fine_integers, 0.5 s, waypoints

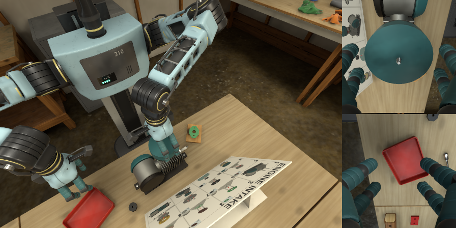R 411 -264 216, 0 0 -100, 100 0 0, 53, tips 18 -35 131, 19 35 131, -19 34 131, -19 -34 131. L 446 6 224, 0 0 -100, -100 1 0, 102, tips 19 59 132, 19 -59 131, -19 -59 131, -19 59 131. Base. Camera 706 -87 723, -54 28 -79, 54 84 -7
41094,-26412,21612,-22183,-22228,-88,5308,1835,-3471,13102,1857,3457,13115,-1857,3412,13117,-1857,-3436,13115,44587,552,22379,22152,-22271,-69,10150,1859,5882,13151,1857,-5889,13081,-1857,-5891,13099,-1857,5876,13098,0,0,0

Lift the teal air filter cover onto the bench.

41086,-26411,21615,-22185,-22228,-87,5389,1835,-3508,13103,1857,3531,13116,-1857,3485,13118,-1857,-3509,13117,44568,532,20377,22145,-22264,-19,10215,1859,5903,13146,1857,-5938,13161,-1857,-5955,13161,-1857,5940,13160,6,-2,0
